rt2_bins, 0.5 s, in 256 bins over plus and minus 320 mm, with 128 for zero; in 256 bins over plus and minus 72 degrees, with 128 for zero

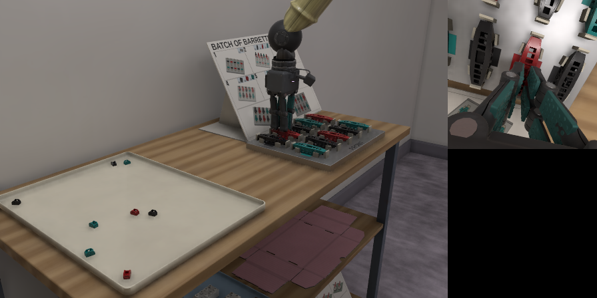R 673 -485 58, 0 0 -100, 10 100 0, 9. Base. Camera 157 535 411, 53 -77 -35, -82 -57 -1

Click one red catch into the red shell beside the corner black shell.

0 127 128 128 128 128 128 255 128 128 128
